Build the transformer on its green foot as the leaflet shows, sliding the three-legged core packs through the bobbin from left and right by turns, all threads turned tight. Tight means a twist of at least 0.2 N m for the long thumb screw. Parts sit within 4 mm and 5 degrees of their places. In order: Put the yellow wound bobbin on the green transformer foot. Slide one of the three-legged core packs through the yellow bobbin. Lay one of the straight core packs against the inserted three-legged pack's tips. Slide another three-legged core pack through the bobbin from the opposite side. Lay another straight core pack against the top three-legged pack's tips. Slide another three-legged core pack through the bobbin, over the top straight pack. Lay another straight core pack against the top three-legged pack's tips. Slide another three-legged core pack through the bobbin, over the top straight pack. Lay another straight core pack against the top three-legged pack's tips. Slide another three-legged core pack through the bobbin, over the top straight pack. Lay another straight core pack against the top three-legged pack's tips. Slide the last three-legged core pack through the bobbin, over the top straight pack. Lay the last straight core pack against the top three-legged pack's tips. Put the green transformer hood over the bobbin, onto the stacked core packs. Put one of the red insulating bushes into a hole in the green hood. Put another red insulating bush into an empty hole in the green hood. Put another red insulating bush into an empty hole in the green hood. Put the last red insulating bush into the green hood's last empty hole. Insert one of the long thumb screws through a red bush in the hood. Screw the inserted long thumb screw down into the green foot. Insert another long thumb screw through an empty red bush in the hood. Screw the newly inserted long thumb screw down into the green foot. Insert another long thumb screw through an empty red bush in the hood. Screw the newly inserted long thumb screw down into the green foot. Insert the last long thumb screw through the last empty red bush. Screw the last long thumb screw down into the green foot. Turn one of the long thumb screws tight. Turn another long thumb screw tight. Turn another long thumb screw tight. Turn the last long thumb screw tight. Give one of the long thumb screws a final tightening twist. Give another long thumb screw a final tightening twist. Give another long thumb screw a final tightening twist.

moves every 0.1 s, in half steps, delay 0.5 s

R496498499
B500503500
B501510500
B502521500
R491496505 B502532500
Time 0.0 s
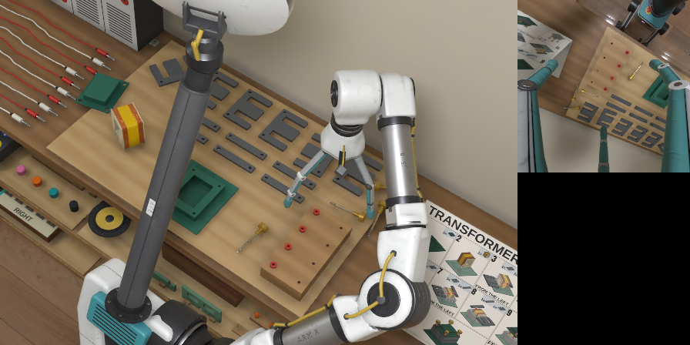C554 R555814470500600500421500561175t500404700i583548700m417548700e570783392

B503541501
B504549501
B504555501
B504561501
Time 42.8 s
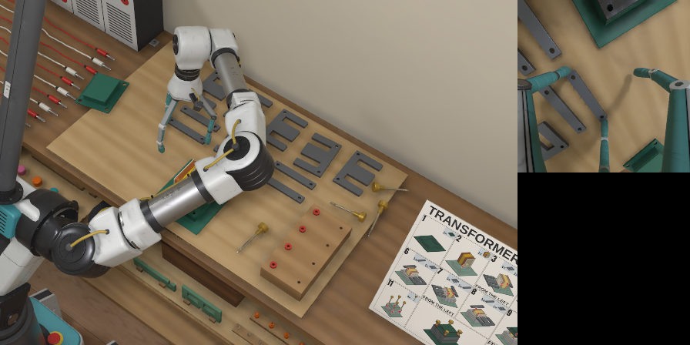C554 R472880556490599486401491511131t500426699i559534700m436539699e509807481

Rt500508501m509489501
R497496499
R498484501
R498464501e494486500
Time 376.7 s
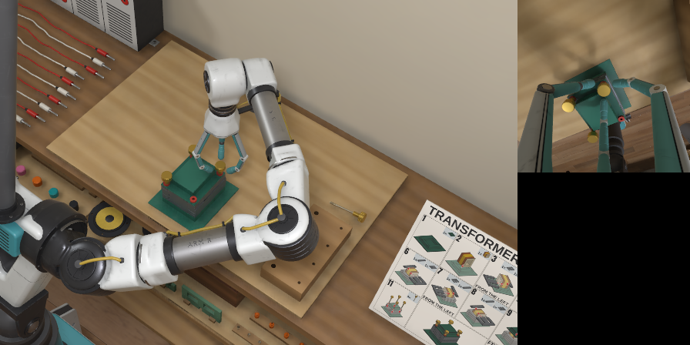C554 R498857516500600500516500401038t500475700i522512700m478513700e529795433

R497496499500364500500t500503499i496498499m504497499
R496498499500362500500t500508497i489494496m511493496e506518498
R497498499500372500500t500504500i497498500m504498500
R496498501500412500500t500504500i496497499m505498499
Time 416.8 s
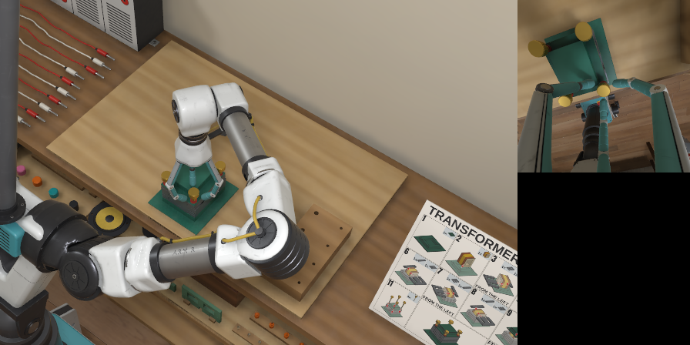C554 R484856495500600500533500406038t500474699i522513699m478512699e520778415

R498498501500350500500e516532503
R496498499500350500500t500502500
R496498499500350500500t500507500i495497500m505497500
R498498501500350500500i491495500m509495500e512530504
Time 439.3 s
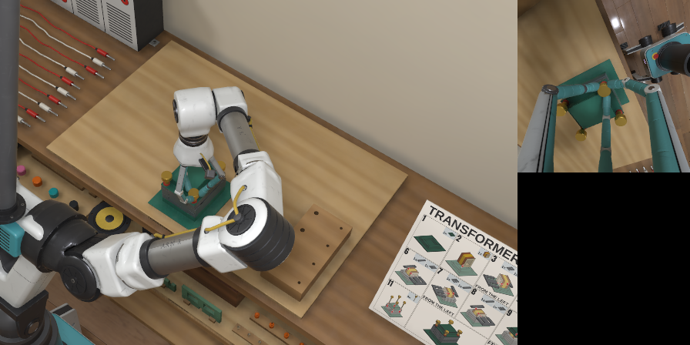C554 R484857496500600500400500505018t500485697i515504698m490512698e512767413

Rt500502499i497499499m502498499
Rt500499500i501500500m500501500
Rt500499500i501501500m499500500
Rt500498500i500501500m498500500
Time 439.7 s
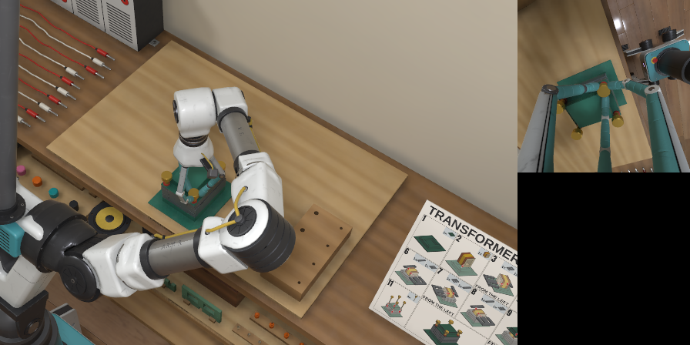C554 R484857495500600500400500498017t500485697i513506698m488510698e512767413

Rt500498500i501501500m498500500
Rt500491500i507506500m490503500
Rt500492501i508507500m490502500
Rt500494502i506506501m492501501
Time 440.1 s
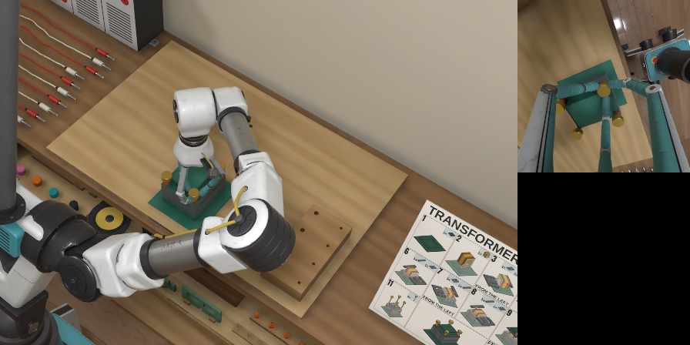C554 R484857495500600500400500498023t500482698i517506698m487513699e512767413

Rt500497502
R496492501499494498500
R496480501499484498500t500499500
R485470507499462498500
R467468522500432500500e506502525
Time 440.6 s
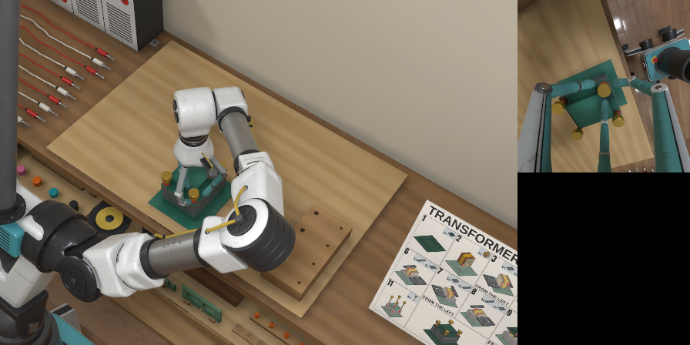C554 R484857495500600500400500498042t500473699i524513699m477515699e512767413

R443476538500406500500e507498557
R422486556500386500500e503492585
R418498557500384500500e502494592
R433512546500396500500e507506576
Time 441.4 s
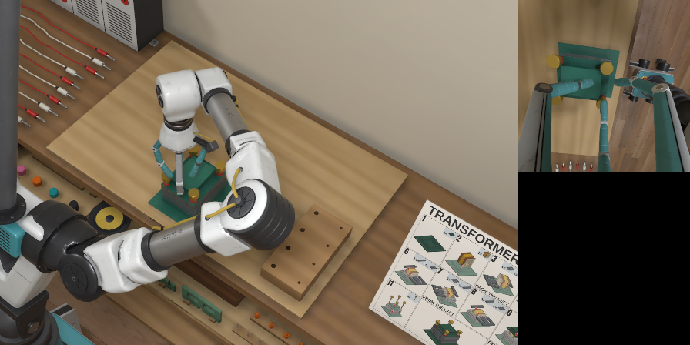C554 R473852504501600500425500434044t500472700i525514699m476514700e512764426

R497504499500492500500
hold
hold
R497498499t500502500i498499500m502498500
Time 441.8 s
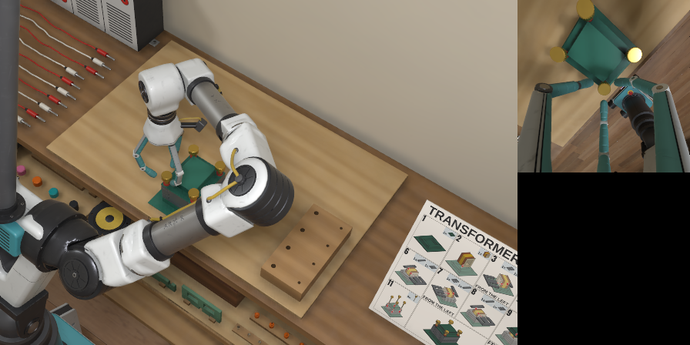C554 R467856508501600500459500409044t500472700i525514699m476514700e513767434

Rt500508500i493497500m507496500
Rt500512500i490494500m511494500
R497498499t500512500i490494500m511494500
Rt500504499i495497499m505497499
Rt500516494i481489492m520488491
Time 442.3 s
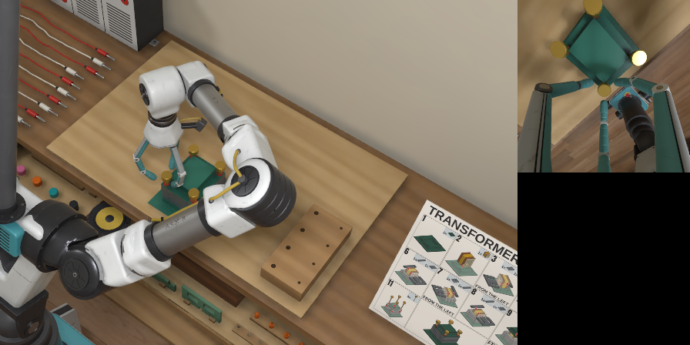C554 R467857508500600500463500407044t500472700i525514699m476514700e514767434

R497498499t500529487i465480482m536479481
Rt500537482i456475474m545474473
Rt500536483
Rt500535484i457474475m543474474
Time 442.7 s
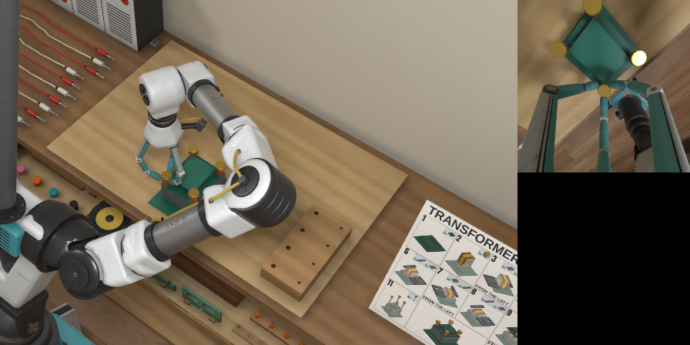C554 R468857507500600500463500407022t500483700i516509700m485509700e514767434

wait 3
R497496497500502500500
R497496497500514500500
R497496497500526500500
R497496497501536497500
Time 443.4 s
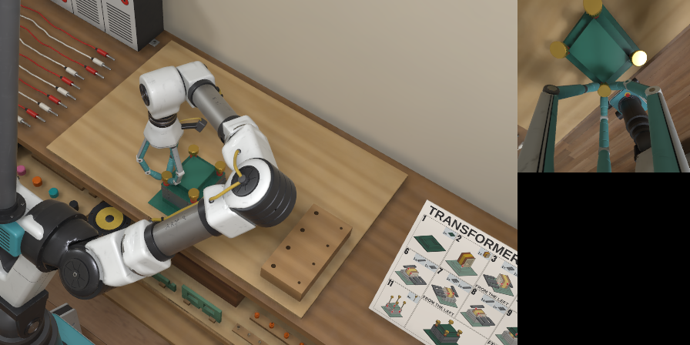C554 R468857508500600500463500407018t500486698i514509698m487508699e514767434

R499496496501540497500
R499496496500542500500e494494496
R499496496500540500500i454477474m539471475
R499496496500528500500
R499496496500516500500t500534485i453480474m538468474
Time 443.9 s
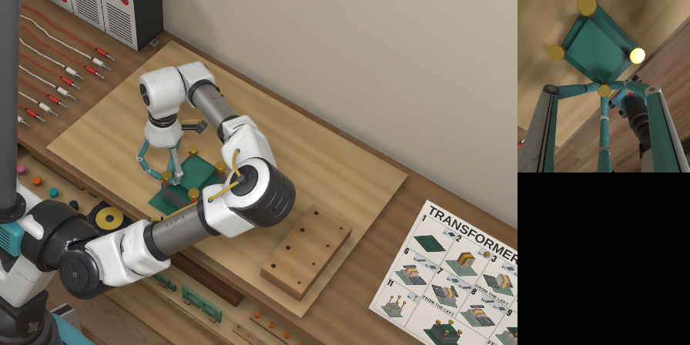C554 R467857508500600500452500412018t500485698i515507699m489509699e513766433

Ri452481474m537466474
hold
Ri452483474m536465474
R497496497499504498500
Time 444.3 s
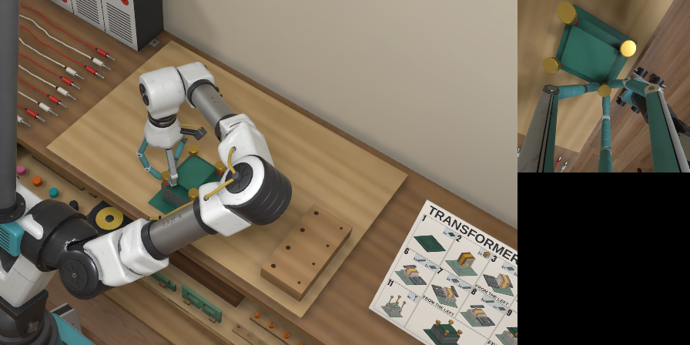C554 R467857508501600500434500425018t500486698i516504698m491512698e511764433

R497496497500516500500i451484474m535464474
R497496497500532500500
R499496496500542500500i450485474m534462474e496496495
R497496497500546500500e504504499
R497496497500548500500t501534485i450488474m533460474e511512501
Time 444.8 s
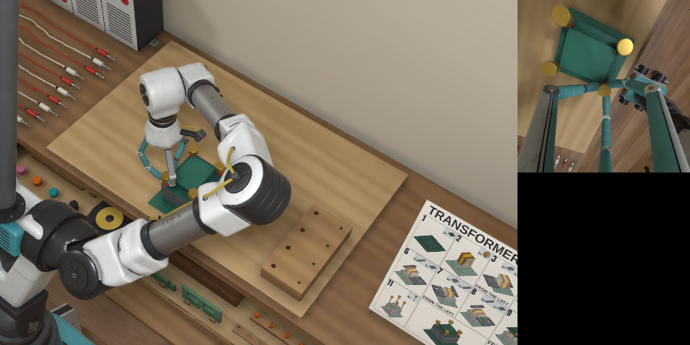C554 R468857508500600500432500427018t500485698i516504698m491512698e511764433

R497496497500550500500t501534485i449490475m532458474
R496494501500550500500t501534485i452493476m532456473e500502500
R494494502499546498500e503504501
R494494502500532500500t501534485i452497477m530453473
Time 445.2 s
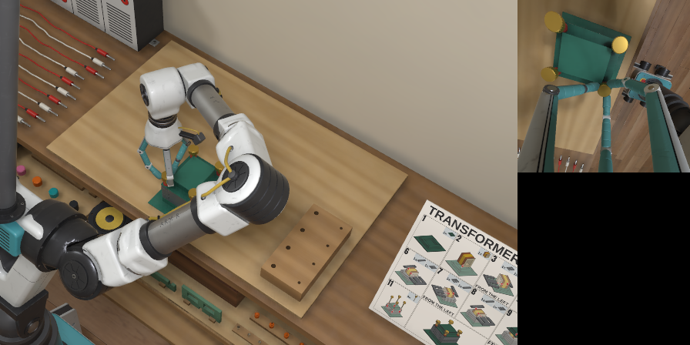C554 R468857508500600500421500439018t500485698i516503698m491512698e510762432

Rt501535484i454500478m530451472
Rt501535484i455502479m528449472
hold
Rt501534484i455504479
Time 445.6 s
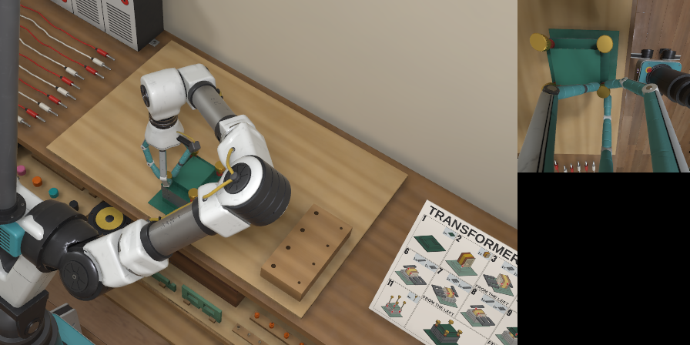C554 R468857507500600500407500464016t500486698i512500697m491515698e510763432

R496498501t501534485i454505479m528448472
R496498501500500500500t501534485i453506479
Rt501534485
Rt501533485
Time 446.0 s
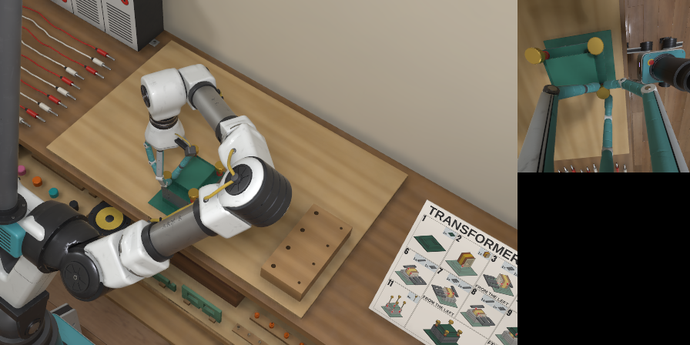C554 R468857507500600500404500473016t500486698i512499697m492516698e511763432

R496498501t501533485
Rt501533485
Rt501533485
R496498501t501533485
Rt501532486i456503479m529451472
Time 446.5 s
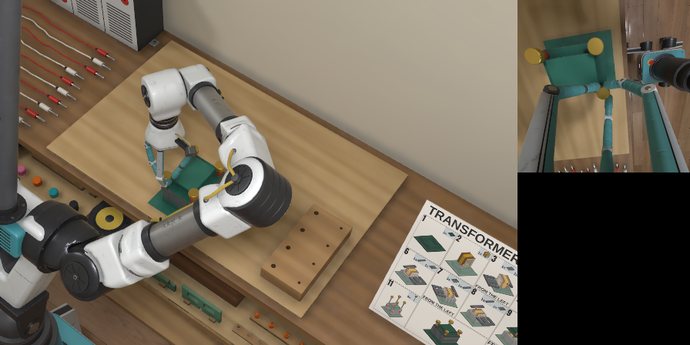C554 R468858506500600499404500473015t500487697i511499697m492516698e511763432

Rt501516494i478500492m514474490
Rt500499500i500500501m500500501
Ri501501500m500501500
Rt500499500i501502500m499501500
Rt500499500i501502500m498500500
Rt500498500i501503500m497500500
Rt500489501i510511501m488500501
Rt500488501i513515501m486498500
Rt500492501i509512501m489497500
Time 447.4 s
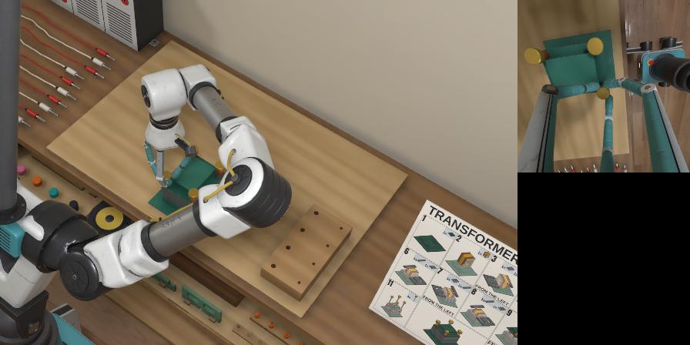C554 R468858507500600499404500473021t500484698i514499697m491518698e511764432

Rt500498501i503505501
Ri499500501
Rm500499501
Ri499500500
Rm500499500
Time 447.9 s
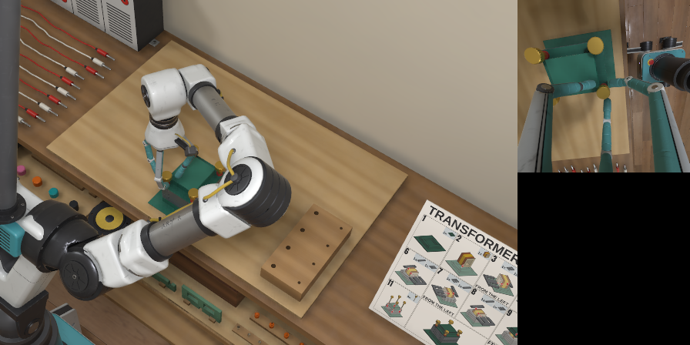C554 R468858507500600500404500473042t500473699i525512699m478517699e511764432

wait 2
R496496501500472500500
R495494504500428500500
R493494504500388500500e529538511
R495496504500368500500e535546511
R496498501500362500500
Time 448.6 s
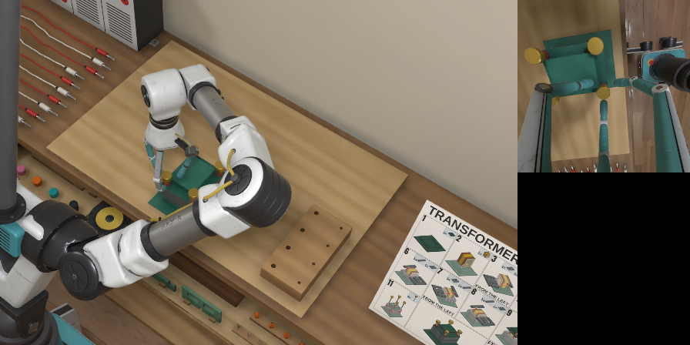C554 R468858507500600500404500473043t500472699i524514699m476514699e511764432

R497498499500360500500e530546509
R496498499500360500500
R497498499500360500500e525544511
R497496499500360500500e526544508
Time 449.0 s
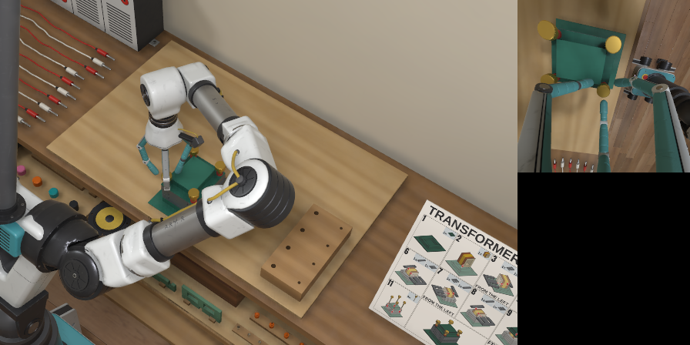C554 R468857507500600500431500427043t500472699i524514699m476514699e514768434

R497496499500362500500
R497498499500390500500
R496500501499434498500e513522506
R496498501
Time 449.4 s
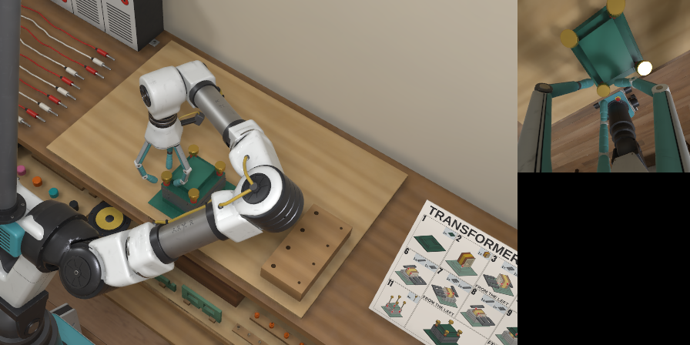C554 R468857507500600500508500400043t500472699i524514699m476514699e519775436

hold
R497498499500500500500
R497498499
Rt500505500i496498500m504498500
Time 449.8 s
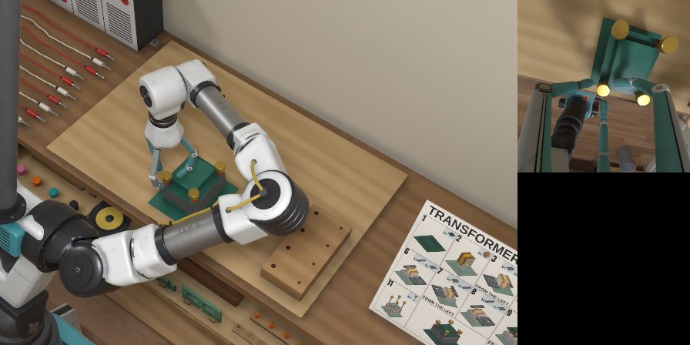C554 R468857507501600500569500427043t500472699i524514699m476514699e522780437

hold
Ri496498500m504498500
Rt500505498i494496498m506496498
Rt500515495i482489494m518489494
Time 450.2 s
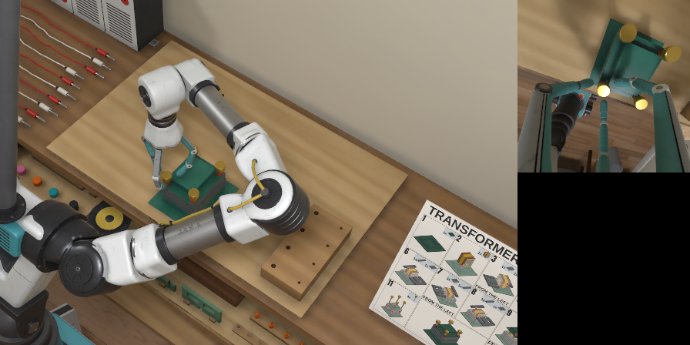C554 R468857507501600500571499429043t500472699i524514699m476514699e522780438

Rt500504501i497498501m503498501
Rt500497501i501501501m499501501
Rt500512496i484490494m517491494
Rt500527488i466480482m534480482
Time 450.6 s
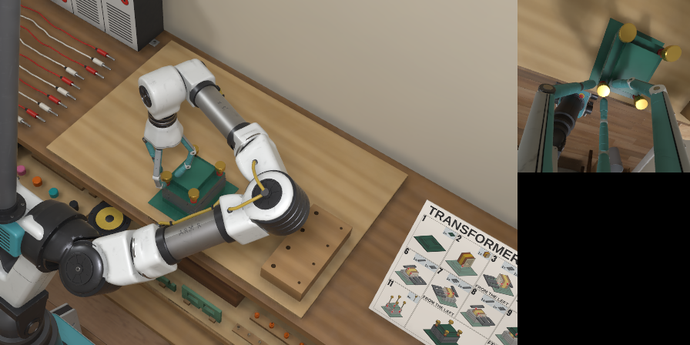C554 R468857507501600500571499429031t500478699i519511699m481511699e522780438

Rt500533485i459476476m541476476
hold
Rt500531487
hold
hold
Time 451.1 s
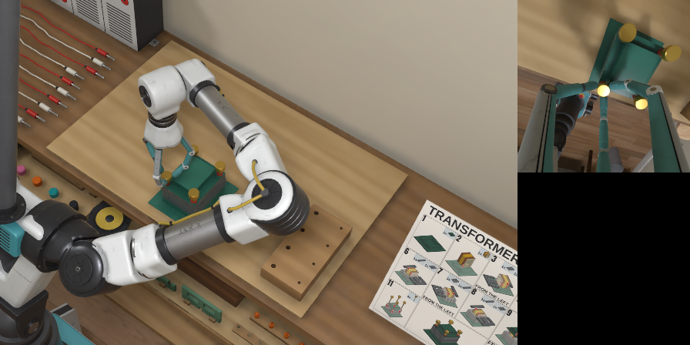C554 R468857507501600500571499429020t500483698i514508698m486508698e522780438

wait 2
R497496499500508500500
R497496499500522500500
R496496501500534500500
R496496501502538499500
R498496501502540499500
R498496501502542499500t500530487i457478476m537474477
R498496501500534500500e501504497
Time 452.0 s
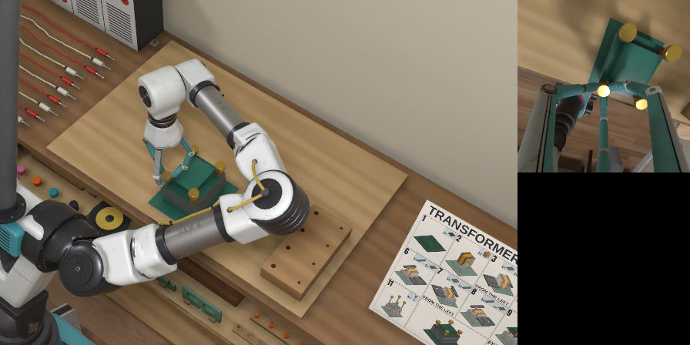C554 R468857507501600500569499428018t500484697i513508697m487508697e522780438

Ri456481476m535471477
hold
Ri455483476m533469477
Ri454484476m533468477
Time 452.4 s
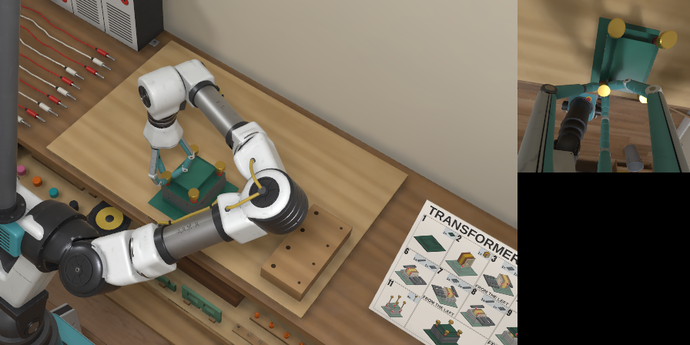C554 R468857507501600500551500414018t500484697i515506697m490510697e520778437

hold
R498496501500510500500i454485476m533467477
R498496501500526500500
R498496501500540500500i453486476m532466477
